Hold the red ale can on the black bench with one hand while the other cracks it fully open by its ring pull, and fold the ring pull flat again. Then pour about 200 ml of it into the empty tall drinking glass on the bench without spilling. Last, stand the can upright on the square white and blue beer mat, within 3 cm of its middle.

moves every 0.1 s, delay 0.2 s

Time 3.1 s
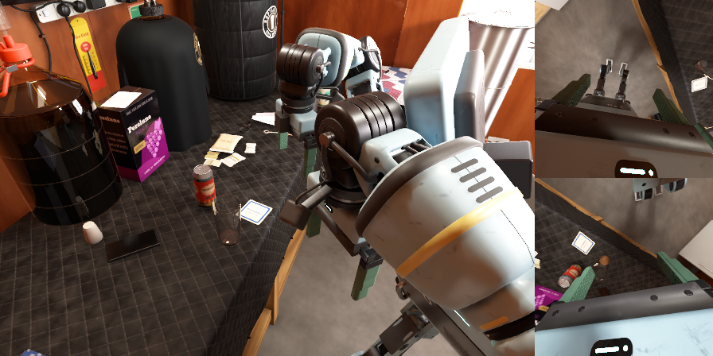C538 R514603411500600499541499409110e558567471 L523593330500600501458499591110e564566272

hold
R500503500e490509504 L500503500e494509499
R499510499e476525509 L499510499e484525497
R498518499500500499500e468538509 L498519500500500499500e478538497
R498524500e470543508 L497525500501500499500e479542498
R499526501e476542506 L496529499501500498500e484539497
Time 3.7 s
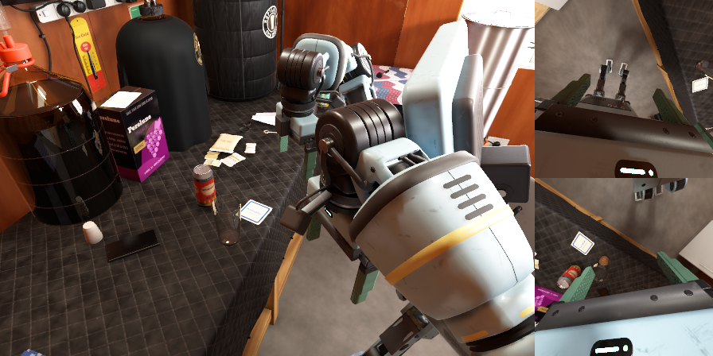C538 R514606410500600499541499409110e553572473 L523597330500600501458499591110e561571271

R501523501e482536504 L496529497501500498500e489532497
R501520500e486530502 L496527498501500498500e492527497
R500518500e490526501 L496523498501500498500e494523498
R500518500e491526500 L496522498501500498500e495523498
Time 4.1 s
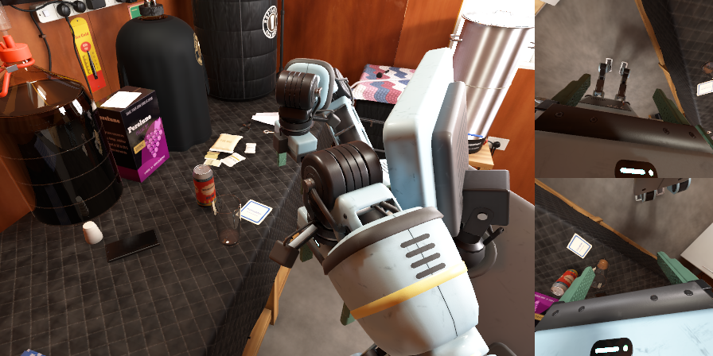C538 R513617411501600499541499409110e542589476 L521609329503600502458499591110e554588269

R501518500500500501500e490527500 L496522498501500498500e495524499
R501514500e491525499 L497518498e496521500
R501507501e494515500 L498509499
Re497506501 L500502500
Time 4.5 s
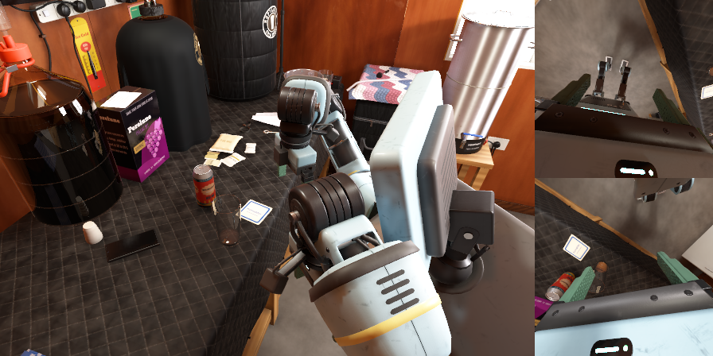C538 R514625411500600500541500409110e538601476 L519619328506600504458499591110e551598268

R501500500
L500502500
hold
R499500500500500500486
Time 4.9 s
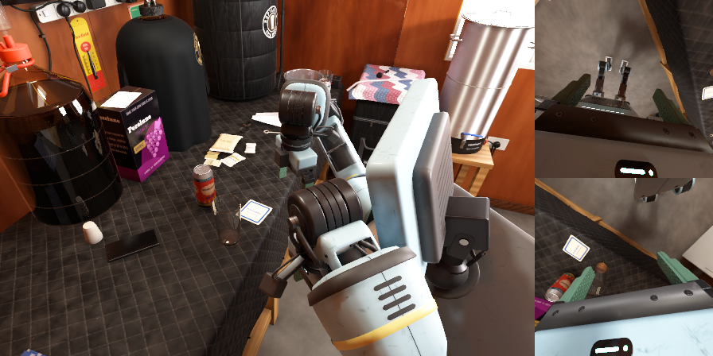C538 R514625411500600500541500409110e536605476 L519620328506600504458499591110e551601268

R496500504500504500500e503501502
R491501508500509500500e507500503
R483501515500517500500e513498504
R476501521500525500500e519494504
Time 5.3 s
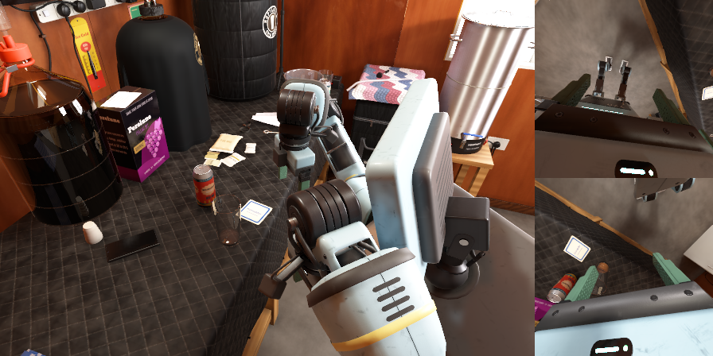C538 R513625412500600500537499407096e536605476 L519620328506600504458499591110e551601268

R471502527500531500500e524489502
R467502530500535500500e527482497
R466502530500536500500e527474490
R467502530501537501500e519476488
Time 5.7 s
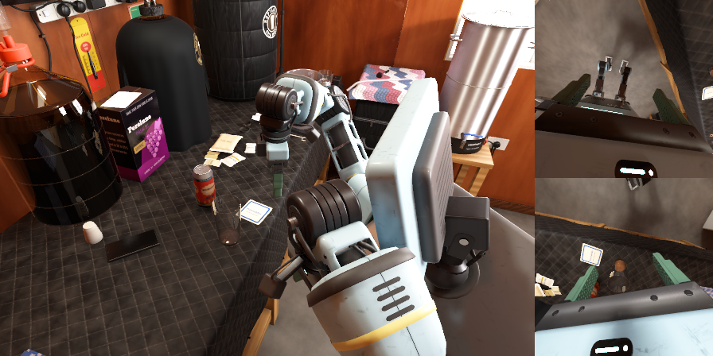C538 R502626422501600499499499400096e544603478 L519620328506600504458499591110e551601268

R468502529501537501500e507484489
R469503528501537501500e499489490
R470503527500537500500e495489490
R471503525500537500500e493490490
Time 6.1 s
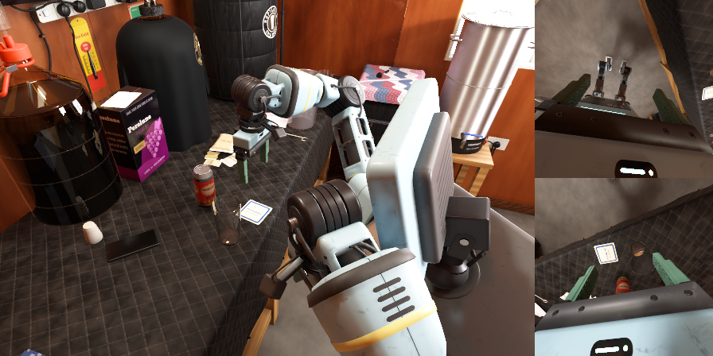C538 R488627435500600499446499416096e551594474 L519620328506600504458499591110e551601268

R473504524501537501500e489495492
R473505523501537501500
R474505522500537500500
R476504521500537500500
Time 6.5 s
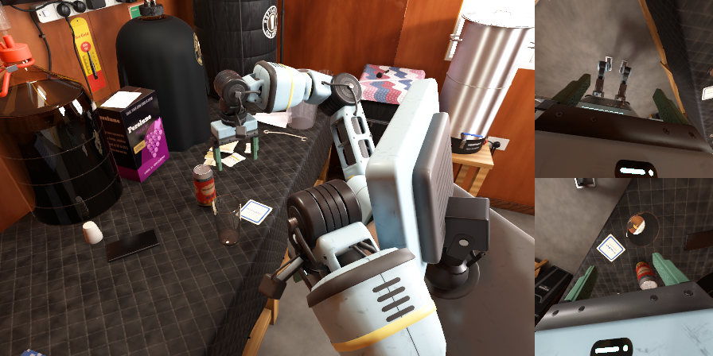C538 R476629446500600499410500457096e548590470 L519620328506600504458499591110e551601268

R478505520501537500500
R479505519501537500500
R479506518500537500500
R480506518500536501500
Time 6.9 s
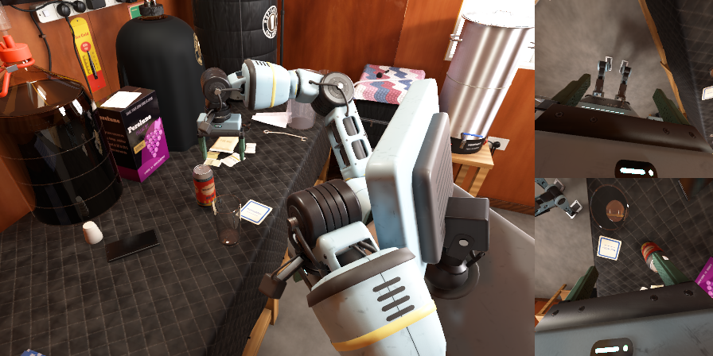C538 R466631455501600499401501512096e542588465 L519620328506600504458499591110e551601268

R482506517501536501500e484504496
R483505515501537500500e484504496
R484507514500537500500e484502493
R485507513500536500500
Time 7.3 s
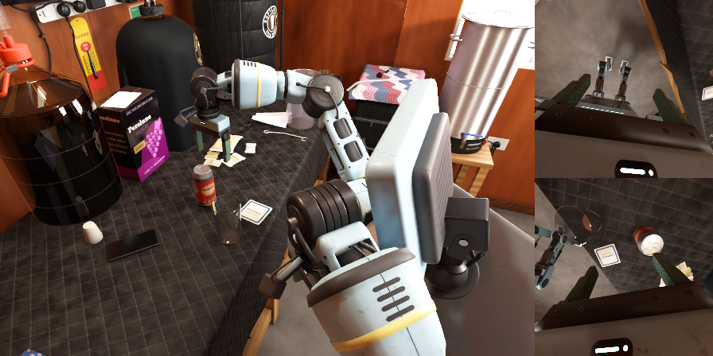C538 R458633462500600500422500563096e535588461 L519620328506600504458499591110e551601268

R487507512501536500500
R488507512501537500500
R489507511500537500500
R489507510500537500500
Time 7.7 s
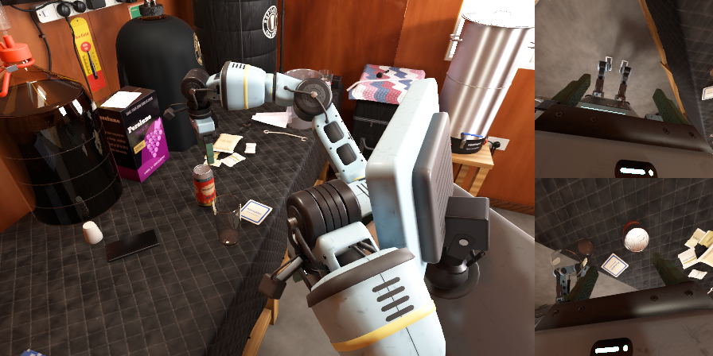C538 R451636468500600500467500594096e528588458 L519620328506600504458499591110e551601268

R490507508501537500500e489506497
R492508507501537500500e492506499
R493509507500536500500
R494509506500536500500
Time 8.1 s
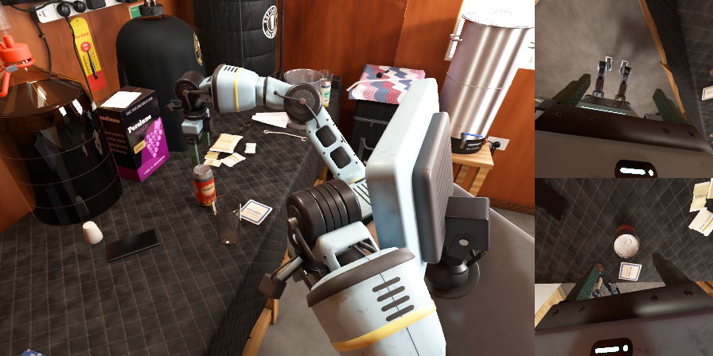C538 R447639472501600500522500598096e522590455 L519620328506600504458499591110e551601268

R495508504501534500500
R497508503501531500500
R498508502500524500500
R499509502500516500500
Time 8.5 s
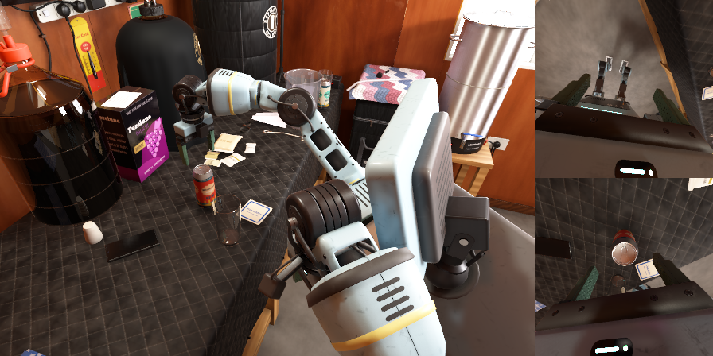C538 R444643474500600500568500573096e518592453 L519620328506600504458499591110e551601268

R499506501500508500500
hold
R500500500
hold
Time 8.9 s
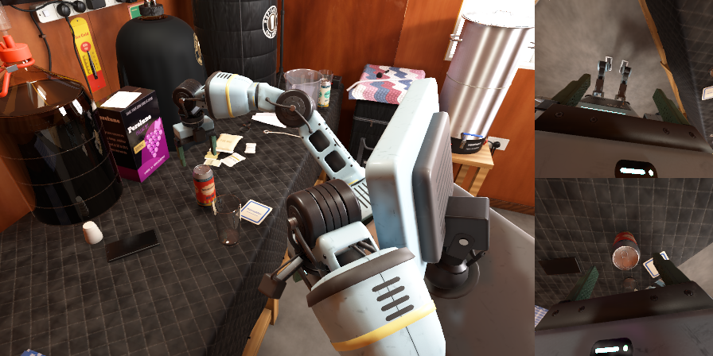C538 R444645475500600500582500557096e517592452 L519620328506600504458499591110e551601268

R500501500
R501506499
R503512498
R504519497e508503512
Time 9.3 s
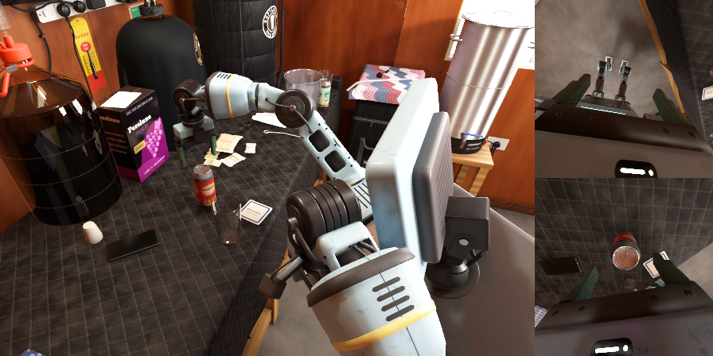C538 R444646475500600500582500558096e517592452 L519620328506600504458499591110e551601268

R504526497e508506514
R502528498
R501526498
R500521499
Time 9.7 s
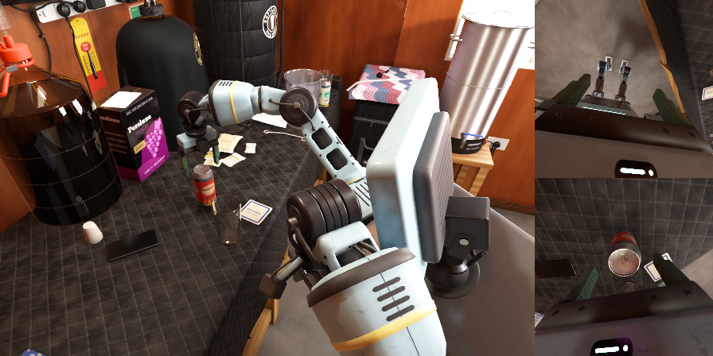C538 R445655474500600500582500558096e520593456 L519620328506600504458499591110e551601268

R500517500
R500510500
R500504500
hold
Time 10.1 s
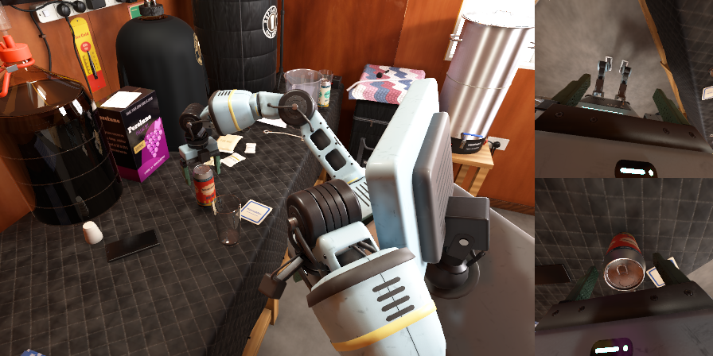C538 R445664473501600500582500558096e519595458 L519620328506600504458499591110e551601268

hold
R500499500500500501496
hold
R500500500500500500496
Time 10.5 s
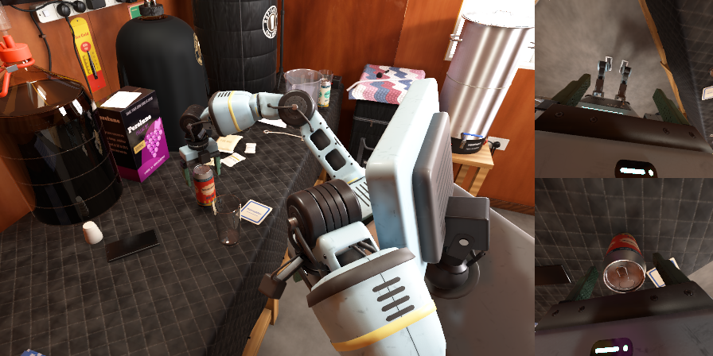C538 R445664473500600500582500558096e519595458 L519620328506600504458499591110e551601268

R500500500500500500496
hold
R500500500500500500496
hold
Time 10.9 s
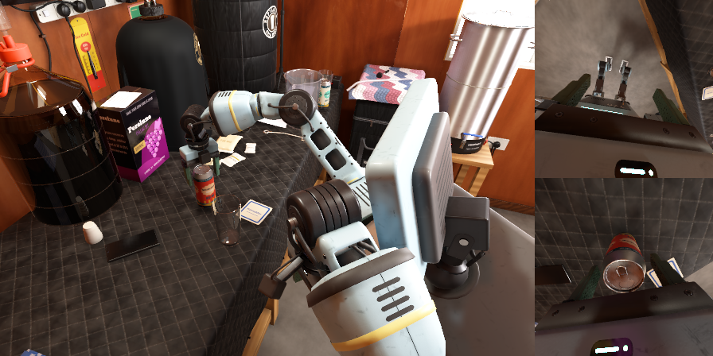C538 R445664473500600500582500558088e520595458 L519620328506600504458499591110e551601268

R500500500500500500496
hold
R500500500500500500496
hold
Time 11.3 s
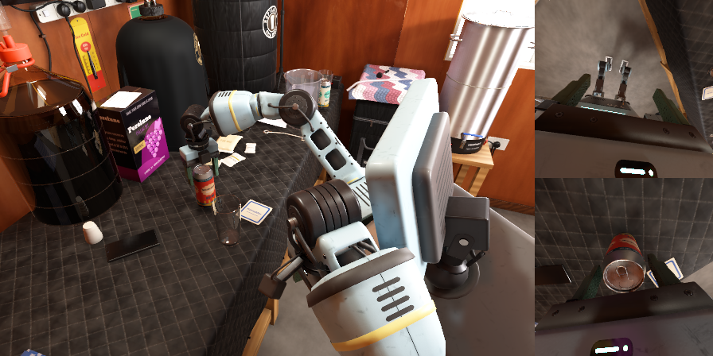C538 R445664473500600500582500558080e520595458 L519620328506600504458499591110e551601268

R500500500500500500496
hold
R500500500500500500496
hold
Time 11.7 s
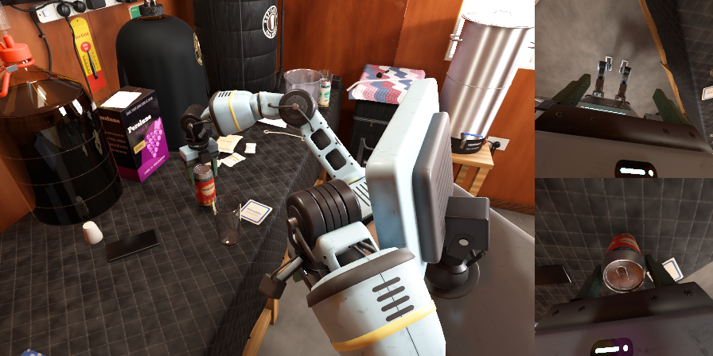C538 R446664473500600500582500558072e520595458 L519620328506600504458499591110e551601268

R500500500500500500496
hold
R500500500500500500496
hold
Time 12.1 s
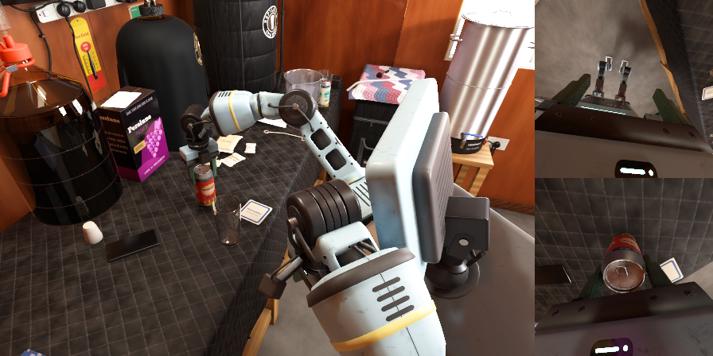C538 R445664473500600500582500558065e520595458 L519620328506600504458499591110e551601268

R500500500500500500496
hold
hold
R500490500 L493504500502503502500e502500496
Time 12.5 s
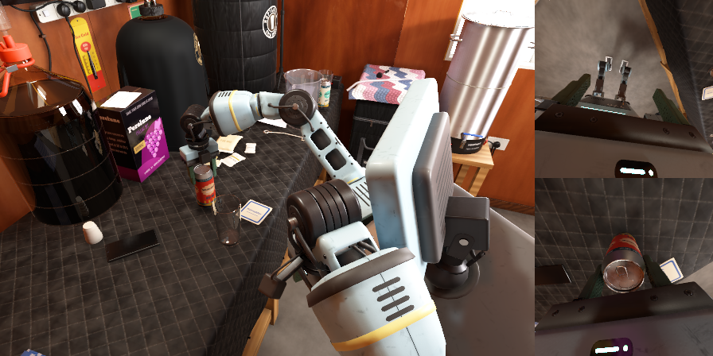C538 R445664473500600500582500558065e520595458 L519620328506600504458499591110e551601268

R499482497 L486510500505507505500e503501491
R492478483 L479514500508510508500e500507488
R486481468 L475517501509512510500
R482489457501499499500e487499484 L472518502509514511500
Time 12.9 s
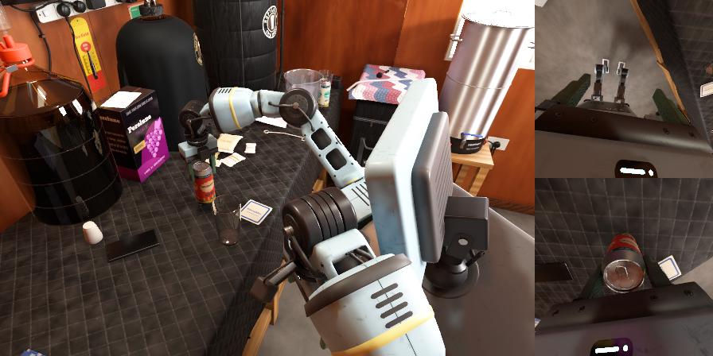C538 R445660472500600499582500558065e520594457 L515623329501600508465493593110e552601267

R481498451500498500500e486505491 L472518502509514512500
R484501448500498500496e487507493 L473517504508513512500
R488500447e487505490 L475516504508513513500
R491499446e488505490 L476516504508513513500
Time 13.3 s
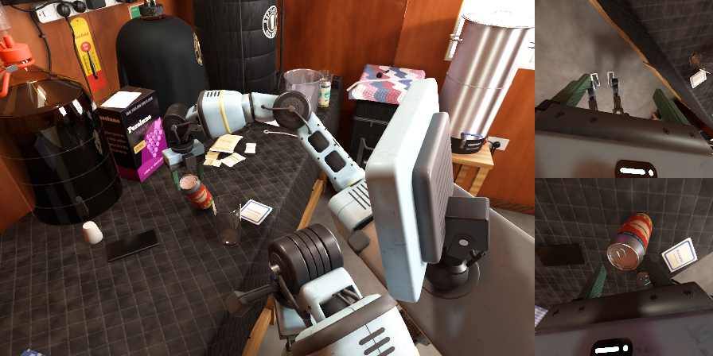C538 R437655453500600500581500559067e515593451 L503631329488597522487476596110e549609261

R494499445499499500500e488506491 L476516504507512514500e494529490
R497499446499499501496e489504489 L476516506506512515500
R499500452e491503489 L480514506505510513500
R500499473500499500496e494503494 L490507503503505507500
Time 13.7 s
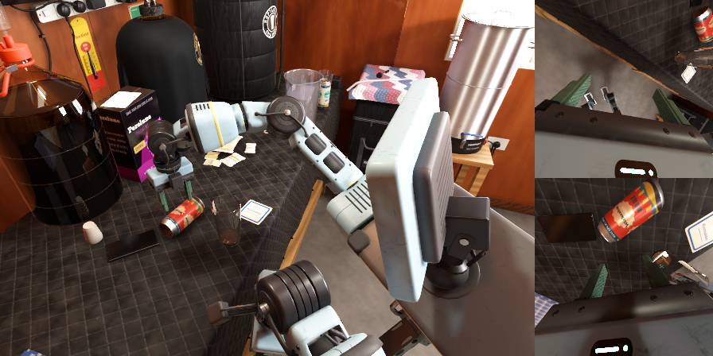C538 R434655429500600500580500560063e509596447 L492638331474590536511466593110e547620256

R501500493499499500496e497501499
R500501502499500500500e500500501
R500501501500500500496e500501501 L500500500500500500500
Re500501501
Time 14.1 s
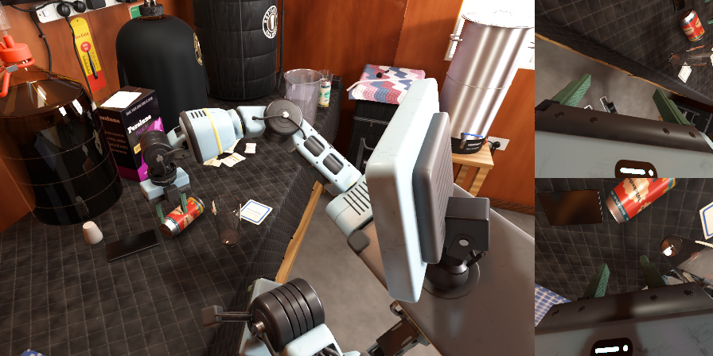C538 R434655419500600500579500561055e507597444 L488641332469586541521464591110e546626254

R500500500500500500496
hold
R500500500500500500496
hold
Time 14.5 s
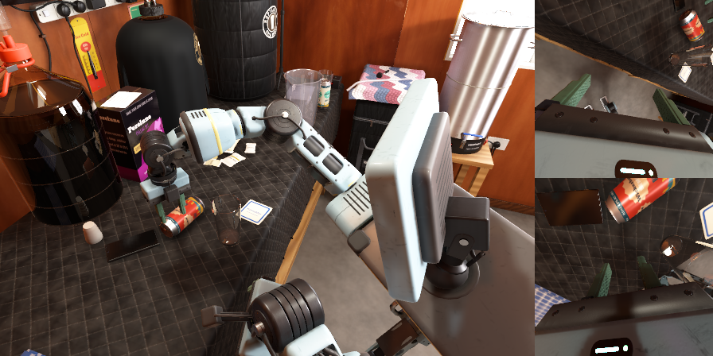C538 R434655419500600500579500561047e507597444 L488641332469586541521464591110e546626254

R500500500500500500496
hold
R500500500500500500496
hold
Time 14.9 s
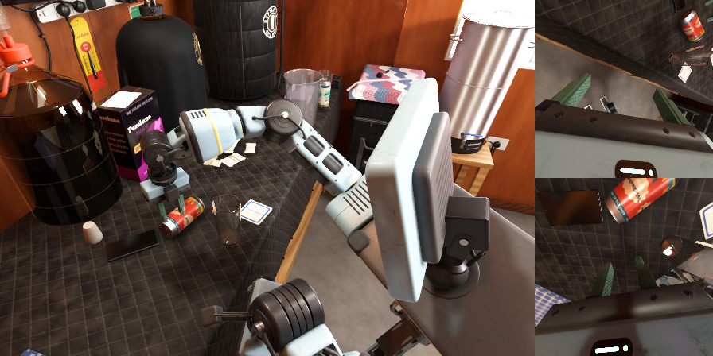C538 R434655419500600500579500561039e507597444 L488641332469586541521464591110e546626254

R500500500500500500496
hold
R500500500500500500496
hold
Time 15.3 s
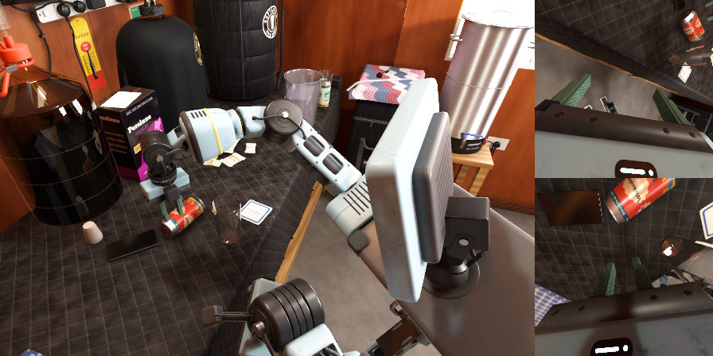C538 R434655419500600500579500561031e507597444 L488641332469586541521464591110e546626254

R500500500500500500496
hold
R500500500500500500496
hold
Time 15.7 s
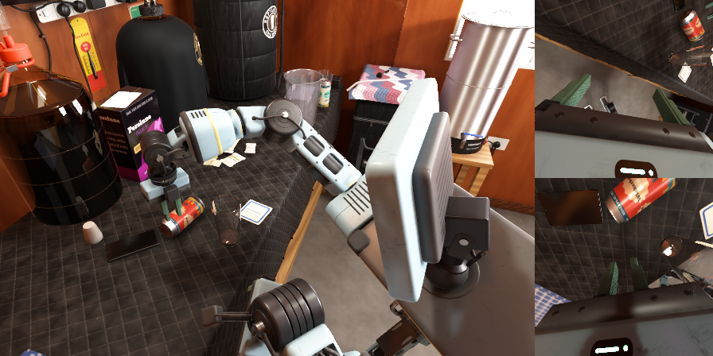C538 R434655419500600500579500561023e507597444 L488641332469586541521464591110e546626254

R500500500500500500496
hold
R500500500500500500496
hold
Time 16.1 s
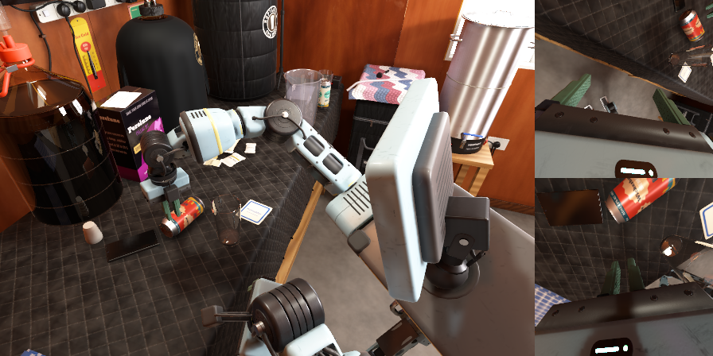C538 R434655419500600500579500561015e507597444 L488641332469586541521464591110e546626254

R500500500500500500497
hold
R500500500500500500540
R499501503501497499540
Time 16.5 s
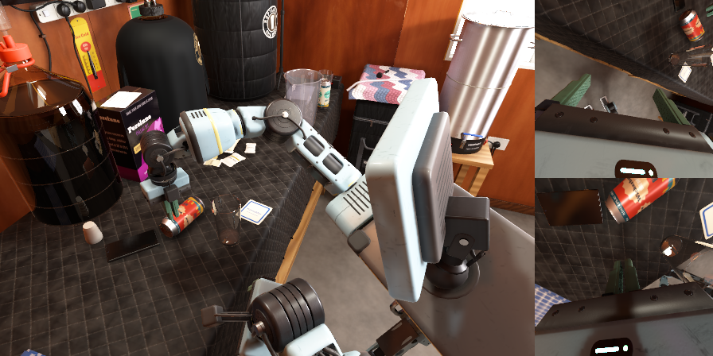C538 R434655419500600500579500561006e507597444 L488641332469586541521464591110e546626254

R498501506502492498540
R496502511504485497540
R494502516506478495540
R493503520507473493540
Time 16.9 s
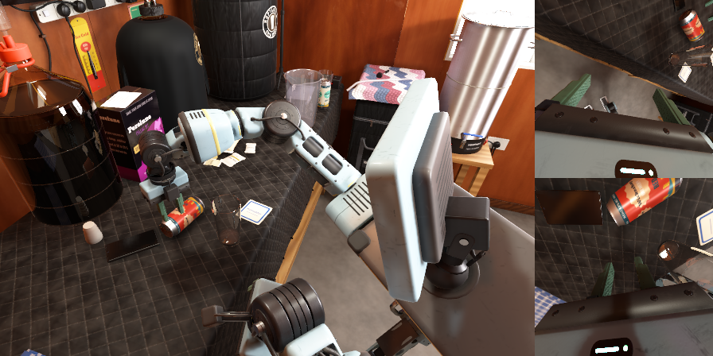C538 R433655421502600502574497567044e506597443 L488641332469586541521464591110e546626254

R492504521507471492530
R493505520507470491500
R494506519506470489500
R495506518506470488500
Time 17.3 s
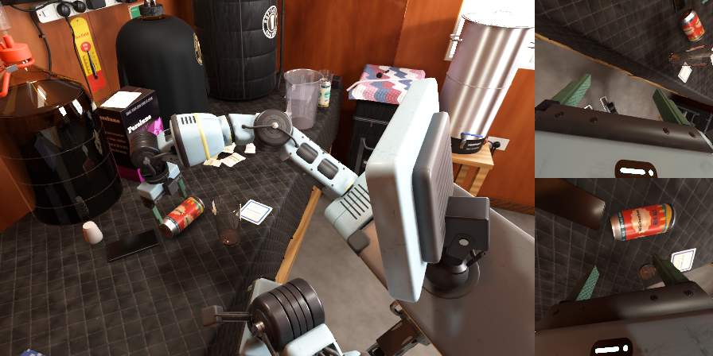C538 R430657430509598515541483590096e501601439 L488641332469586541521464591110e546626254

R496507517505470487500
R497507516504471486500
R497507515504471485500
R498508513503472484500
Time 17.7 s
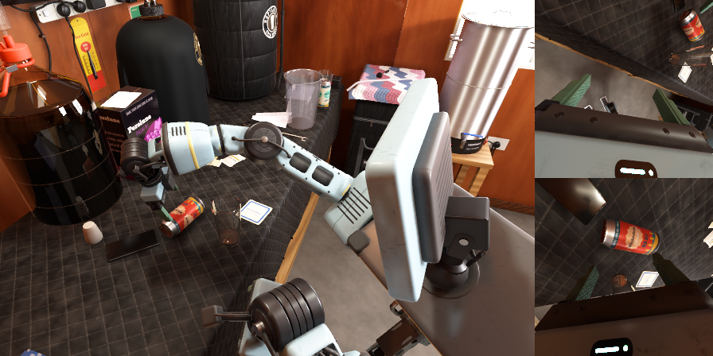C538 R428660437518594528494472596096e495606433 L488641332469586541521464591110e546626254

R499509512503472483500
R500510511502473482500
R501509509501474481500
R501510508501475481500
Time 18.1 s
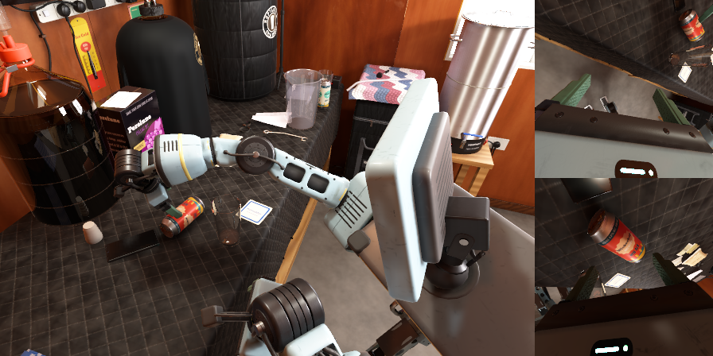C538 R428663443525587542448476582096e491613428 L488641332469586541521464591110e546626254

R502510507500477482500
R503509505500482485500
R503509503500488490500
R502507502500494494500
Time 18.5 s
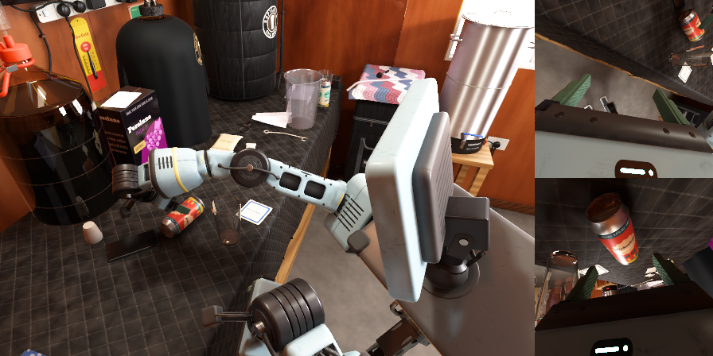C538 R428667446532579552419494558096e488618424 L488641332469586541521464591110e546626254

hold
hold
hold
R500506502
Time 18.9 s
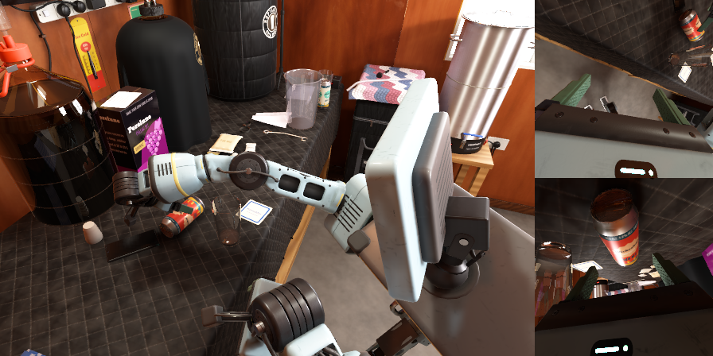C538 R429669447533576555414500551096e487620423 L488641332469586541521464591110e546626254

R501513504
R502521507
R502525508
R503525508
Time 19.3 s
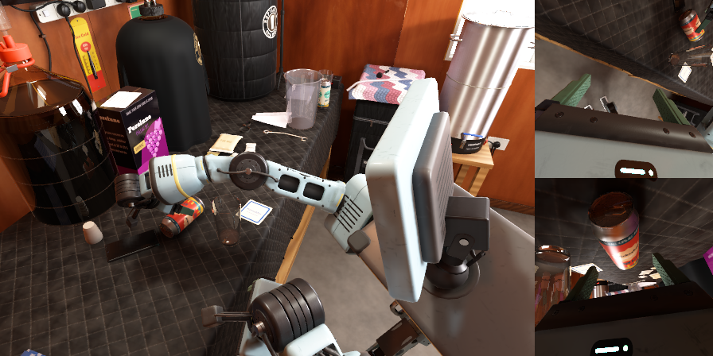C538 R429673448533576555414500552096e487621424 L488641332469586541521464591110e546626254

R503521506
R502517504
R502514503
R502508502
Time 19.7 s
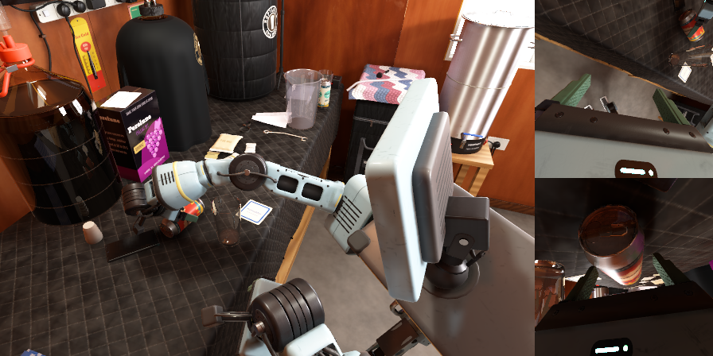C538 R430683451533576555414500552096e487623427 L488641332469586541521464591110e546626254

Re501501504
hold
hold
R499500500500499500494
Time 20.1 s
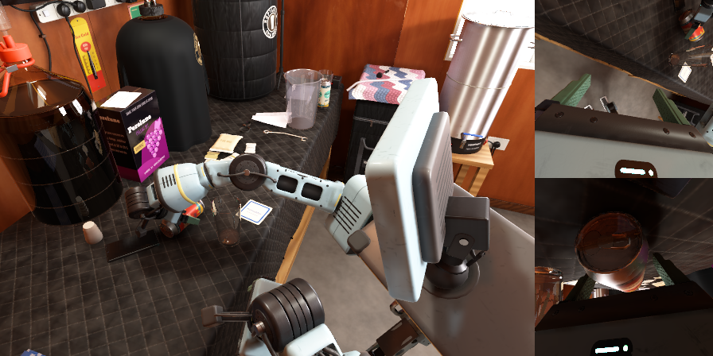C538 R431686452533576555414500552096e487625429 L488641332469586541521464591110e546626254

hold
R500500499500500500494
hold
R500500500500500500494
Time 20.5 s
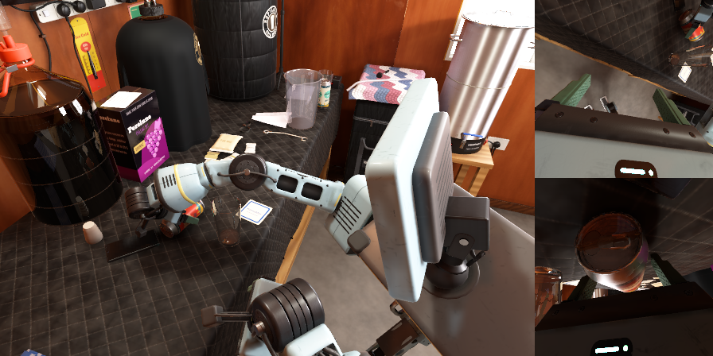C538 R431686452533576555414500551084e487625429 L488641332469586541521464591110e546626254

hold
R500500500500500500494
R500500500
R500500500500500500494
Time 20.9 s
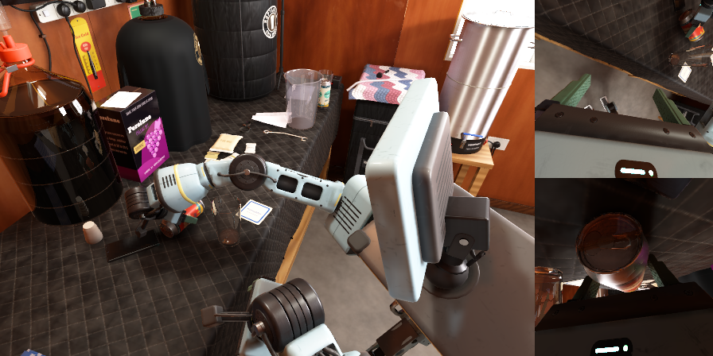C538 R431686452533576555414500551072e487625429 L488641332469586541521464591110e546626254

hold
R500500500500500500494
hold
hold
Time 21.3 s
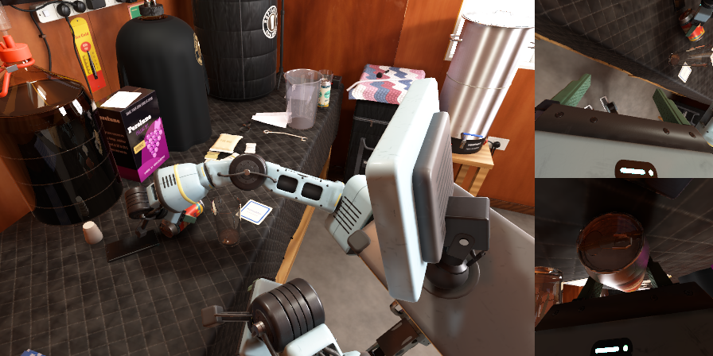C538 R431686452533576555414500551065e487625429 L488641332469586541521464591110e546626254

hold
R499493500500500500494
R499485500
R499475499499500501500
